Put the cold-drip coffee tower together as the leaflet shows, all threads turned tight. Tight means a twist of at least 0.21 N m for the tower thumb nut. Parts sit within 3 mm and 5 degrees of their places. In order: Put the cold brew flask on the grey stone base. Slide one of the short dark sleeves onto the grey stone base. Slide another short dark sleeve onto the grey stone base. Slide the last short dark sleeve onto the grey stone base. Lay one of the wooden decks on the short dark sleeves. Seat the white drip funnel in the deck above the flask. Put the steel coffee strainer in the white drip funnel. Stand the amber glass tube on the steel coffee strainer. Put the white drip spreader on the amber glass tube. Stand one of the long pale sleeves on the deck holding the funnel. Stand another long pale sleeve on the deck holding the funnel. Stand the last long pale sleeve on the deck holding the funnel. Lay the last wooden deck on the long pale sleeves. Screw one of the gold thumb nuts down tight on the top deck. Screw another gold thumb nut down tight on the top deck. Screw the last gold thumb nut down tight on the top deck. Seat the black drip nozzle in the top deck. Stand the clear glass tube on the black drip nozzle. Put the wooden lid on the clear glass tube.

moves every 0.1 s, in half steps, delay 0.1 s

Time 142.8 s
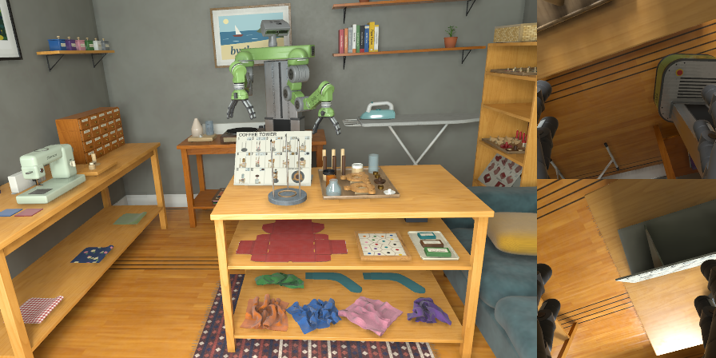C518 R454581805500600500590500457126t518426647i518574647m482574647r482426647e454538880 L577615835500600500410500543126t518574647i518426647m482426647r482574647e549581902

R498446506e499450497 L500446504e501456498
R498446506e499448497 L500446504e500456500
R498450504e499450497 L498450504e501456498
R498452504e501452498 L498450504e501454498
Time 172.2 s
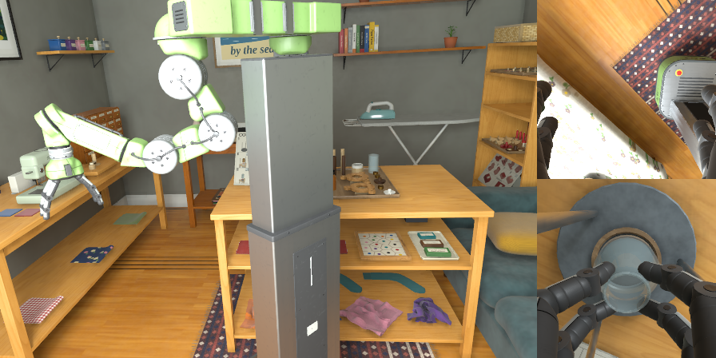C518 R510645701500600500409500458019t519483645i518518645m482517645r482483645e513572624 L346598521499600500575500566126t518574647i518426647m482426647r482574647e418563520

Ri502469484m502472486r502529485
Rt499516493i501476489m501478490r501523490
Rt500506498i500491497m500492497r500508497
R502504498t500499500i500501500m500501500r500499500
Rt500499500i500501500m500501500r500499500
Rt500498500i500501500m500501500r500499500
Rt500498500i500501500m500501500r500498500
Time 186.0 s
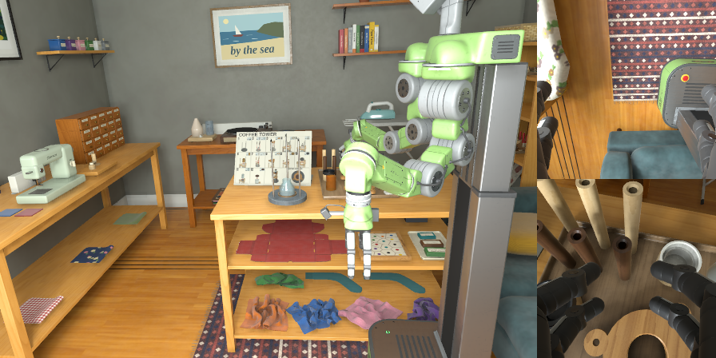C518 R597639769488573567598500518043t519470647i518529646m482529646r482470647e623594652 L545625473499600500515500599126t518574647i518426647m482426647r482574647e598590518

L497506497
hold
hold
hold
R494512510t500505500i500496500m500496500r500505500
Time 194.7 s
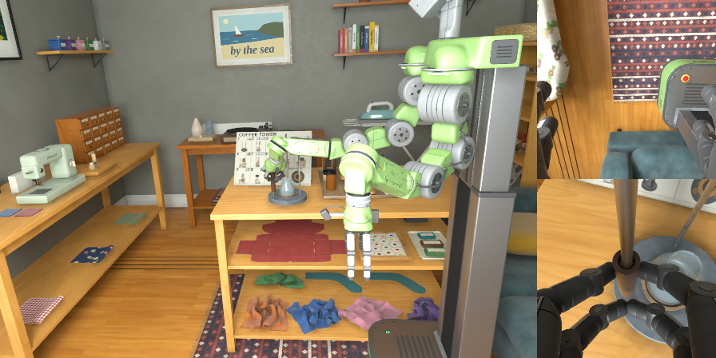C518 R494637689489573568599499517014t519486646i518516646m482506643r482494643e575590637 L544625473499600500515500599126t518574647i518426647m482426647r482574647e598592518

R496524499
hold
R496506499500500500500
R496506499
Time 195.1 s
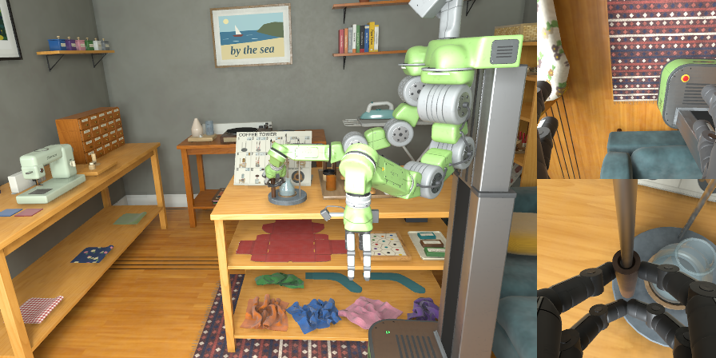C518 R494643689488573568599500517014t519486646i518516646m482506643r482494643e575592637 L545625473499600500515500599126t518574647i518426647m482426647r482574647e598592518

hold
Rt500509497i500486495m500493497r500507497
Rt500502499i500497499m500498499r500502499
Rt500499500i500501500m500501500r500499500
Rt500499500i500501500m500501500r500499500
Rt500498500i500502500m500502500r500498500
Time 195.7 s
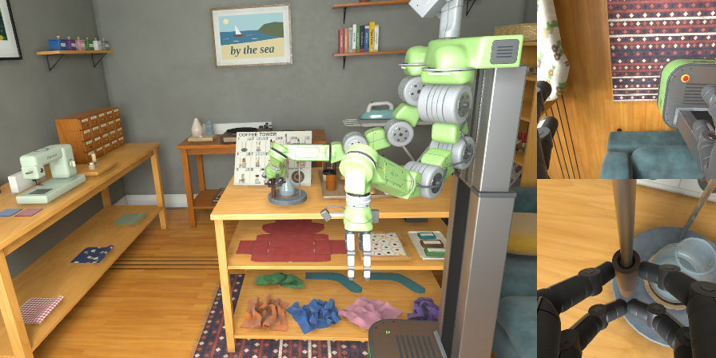C518 R494643689488573568599500517017t519484646i518517646m482507643r482493643e575592637 L545625473499600500515500599126t518574647i518426647m482426647r482574647e598592518

Rt500498500i500502500m500502500r500498500
R496500496t500493500i500507500m500510501r500490501
R497494492t500493500i500507500m500513502r500486502
R499486483i500505500m500513503r500487503
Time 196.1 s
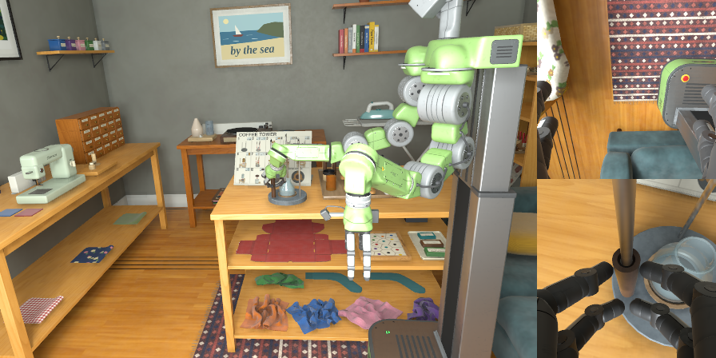C518 R494643688489573568599500517026t519480646i518521646m482512643r482488644e575592637 L544625473499600500515500599126t518574647i518426647m482426647r482574647e598592518

R500478476t500497500m500509502r500491502
R501462469
R505434461m500503501r500497501
R510410461
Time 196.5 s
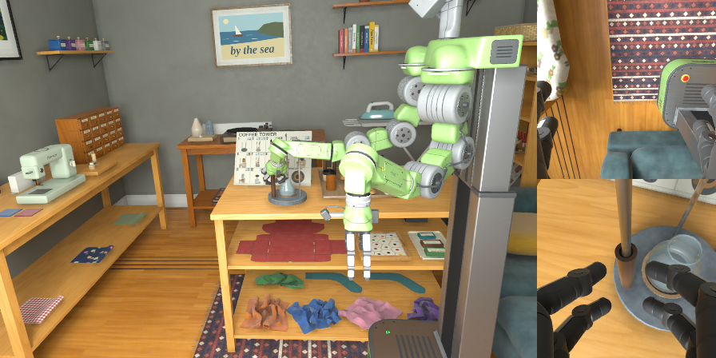C518 R495636683488573568599500517034t519475646i518525646m482523646r482477646e577591635 L544625473499600500515500599126t518574647i518426647m482426647r482574647e598592518

R514394472
R516388488
R520386504
R524388516
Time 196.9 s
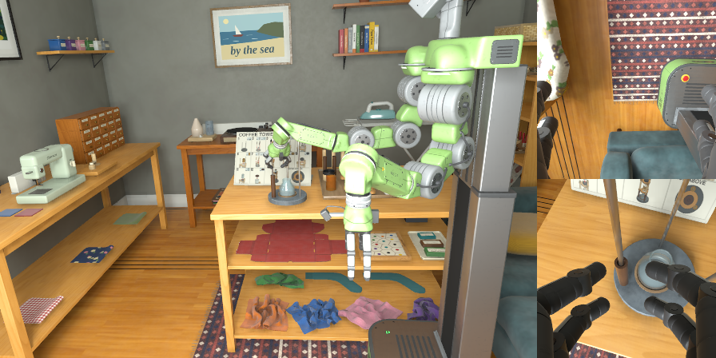C518 R499613679487573568598501518034t519475646i518525646m482525647r482476647e579586632 L545625473499600500515500599126t518574647i518426647m482426647r482574647e598592518

R529394528501502499500
R534400540
R542410556504502498500e531460522 Le510498506
R549424568e534480528
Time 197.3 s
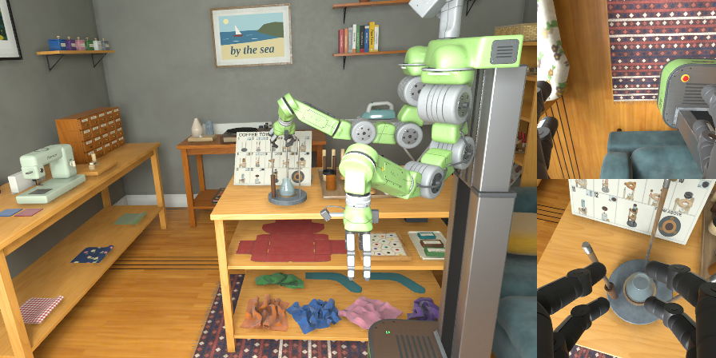C518 R506592685488572568598501517034t519475646i518525646m482525647r482476647e582578635 L544626473499600500515500599126t518574647i518426647m482426647r482574647e598592518

R557450580504500498500e539504529
R563476588503500500500
R568498589503500500500
R569516588506500500500
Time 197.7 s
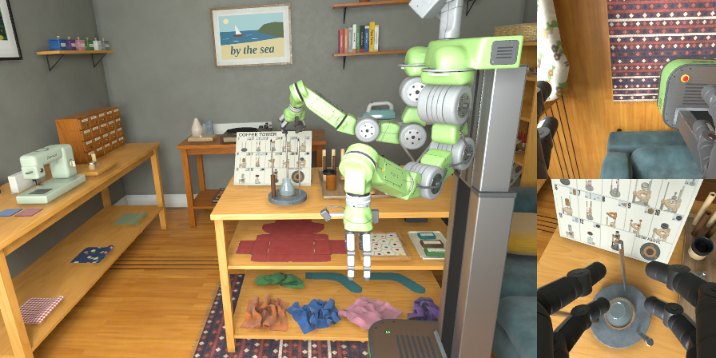C518 R519582702487571569598501518034t519475646i518525646m482525647r482476647e588577640 L544625473499600500515500599126t518574647i518426647m482426647r482574647e598592518

R570532584
R569544579
R566552577504500501500
R567558575506500500500
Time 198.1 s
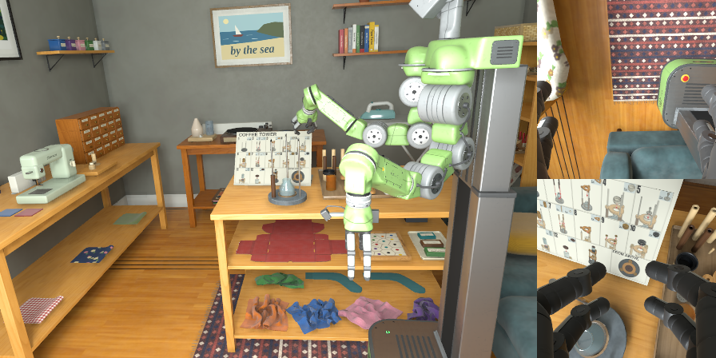C518 R534589720487570571598500518034t519475646i518525646m482525647r482476647e598584645 L545625473499600500515500599126t518574647i518426647m482426647r482574647e598592518

R567564572506500500500
R567566570
R566568567504500501500
R568570565
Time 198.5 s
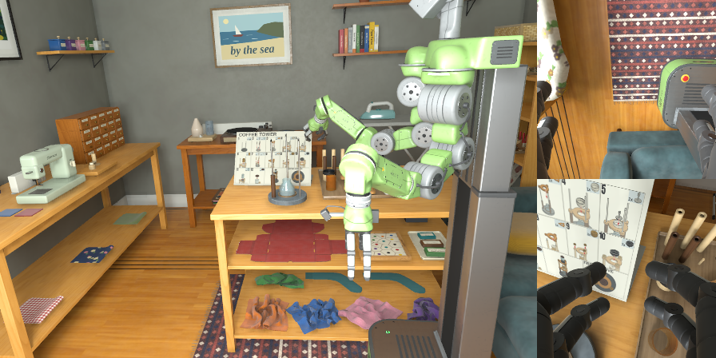C518 R549601735486568572598500518034t519475646i518525646m482525647r482476647e608593646 L545625473499600500515500599126t518574647i518426647m482426647r482574647e598592518

R566572564506500500500
R565572563
R563574561
R566576561503500500500
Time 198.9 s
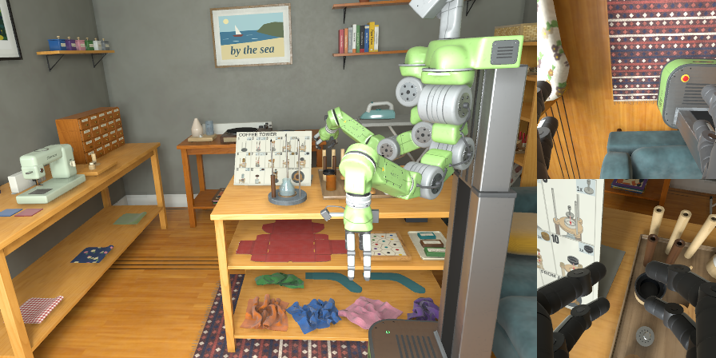C518 R563616748486566574598500519034t519475646i518525646m482525647r482476647e616600646 L545625473499600500515500599126t518574647i518426647m482426647r482574647e597592518

R566576561504500501500
R562576560
R555572559
R547568555
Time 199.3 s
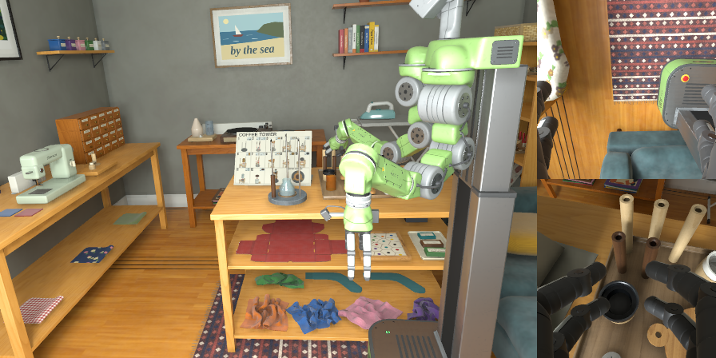C518 R576631761485565575598500519034t519475646i518525646m482525647r482476647e620604647 L545625473499600500515500599126t518574647i518426647m482426647r482574647e597592518

R531556549
R516542536
R503522518
hold
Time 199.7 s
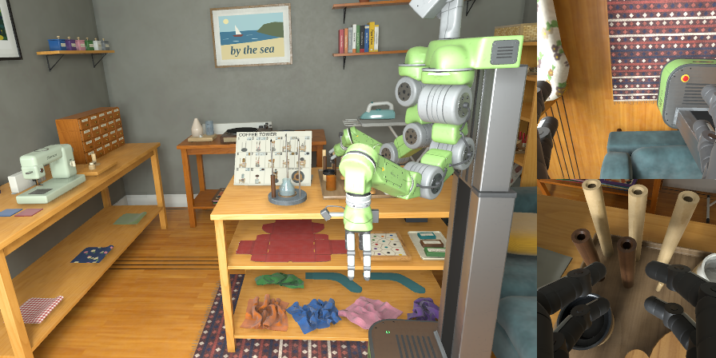C518 R583641771486565575598500519034t519475646i518525646m482525647r482476647e620606652 L545625473499600500515500599126t518574647i518426647m482426647r482574647e597592518

hold
hold
hold
R494516516
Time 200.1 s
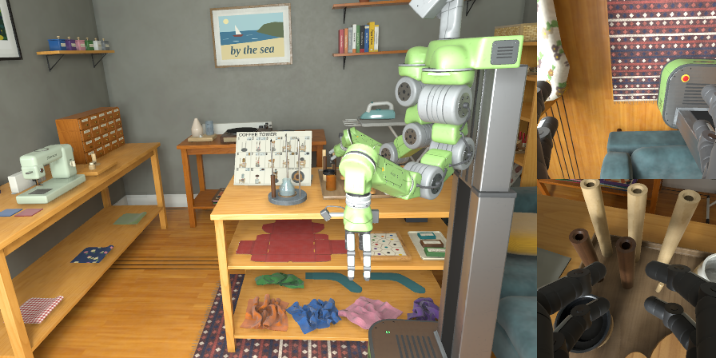C518 R583641771486564575598500519034t519475646i518525646m482525647r482476647e620607653 L544625473499600500515500599126t518574647i518426647m482426647r482574647e597592518

R492528533501500499500
R491534540
R492530533
R494518519
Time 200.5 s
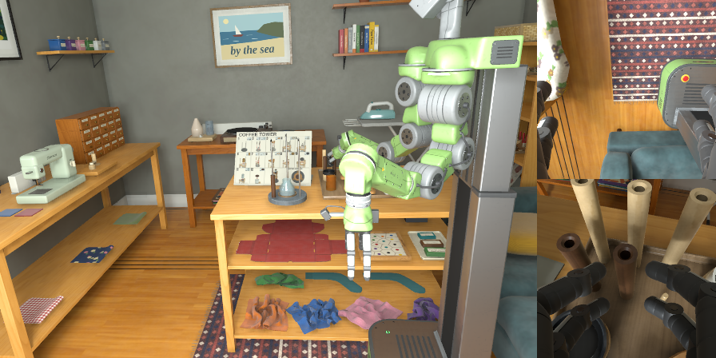C518 R582646777486564575598500519034t519475646i518525646m482525647r482476647e618606658 L544625473499600500515500599126t518574647i518426647m482426647r482574647e597592518

R496506504
hold
hold
Rt500502500i500497500m500497500r500503500
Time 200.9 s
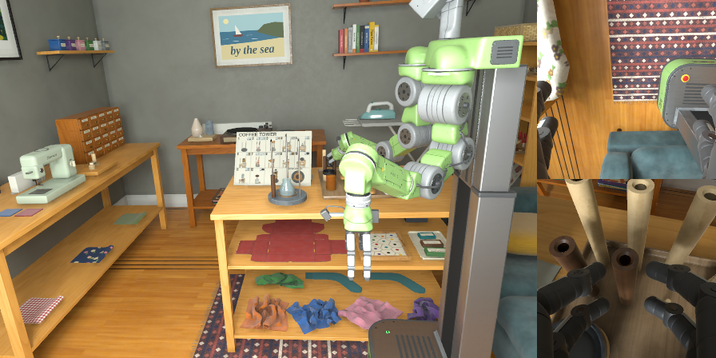C518 R581648779486564575598500519034t519475646i518525646m482525647r482476647e617606660 L545625473499600500515500599126t518574647i518426647m482426647r482574647e597592518

Rt500508500i500492500m500492500r500509500
Rt500511500i500488500m500488500r500512500
Rt500511500i500489500m500489500r500511500
Rt500502500i500496499m500495499r500505499
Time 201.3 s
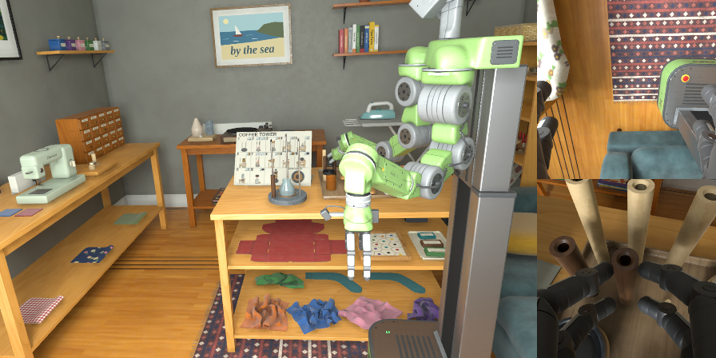C518 R581648779486564575598500519018t519483646i518517647m482516647r482484647e617606660 L545625473499600500515500599126t518574647i518426647m482426647r482574647e597592518

Rt500506497i500489495m500490495r500510495
Rt500512494i500481491m500485492r500516492
Rt500514494i500480491m500484492r500516492
R499500499t500515493i500480491m500487494r500513494
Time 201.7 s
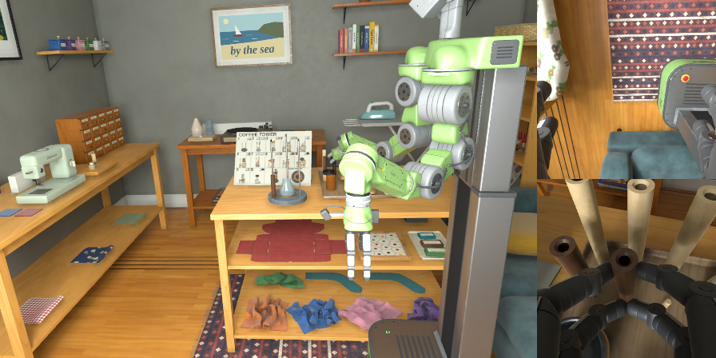C518 R581648779486564575598500519015t519484646i518515646m482506643r482494643e617606660 L544625473499600500515500599126t518574647i518426647m482426647r482574647e597592518

R499486499t500515494m500488495
R496468499
R496448499
R494436495
